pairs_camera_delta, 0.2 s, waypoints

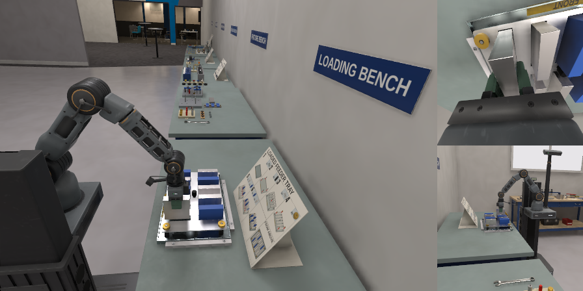R -164 227 936, -4 88 47, -10 -47 88, 25. Base. Camera 779, 4 -88 -47

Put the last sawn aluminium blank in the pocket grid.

position x=+0 y=+12 z=+6 rotation rx=+0.4 ry=+0.1 rz=-0.1 grip=-25 | base forward=+0 left=+0 turn_left=+0.0
